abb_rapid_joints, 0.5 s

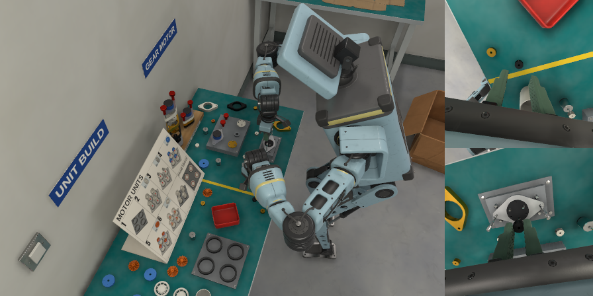R joints 106 18 -88 118 80 -94 112, 361 -18 83, 0 -1 -100, 21 98 -1, 17. L joints 106 62 -88 129 82 -88 -65, 391 263 83, 0 0 -100, 75 -67 0, 34. Torso joints 407. Base. Camera 364 1060 1395, 11 -60 -79, -99 -13 -4
T_ROB_R: MoveAbsJ [105.8,17.6,-88.4,117.8,80.3,-93.7,111.6], vmax, fine, tool0;
T_ROB_R: g_MoveTo 16.6;
T_ROB_L: MoveAbsJ [106.2,62.2,-87.6,128.9,81.8,-87.9,-65.0], vmax, fine, tool0;
T_ROB_L: g_MoveTo 34.4;
Set_torso [407.3];
Set_base [0.0,0.0,0.0];

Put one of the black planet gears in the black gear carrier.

T_ROB_R: MoveAbsJ [103.8,17.6,-90.1,116.9,77.5,-92.3,111.0], vmax, fine, tool0;
T_ROB_R: g_MoveTo 13.0;
Set_base [0.0,0.2,0.0];
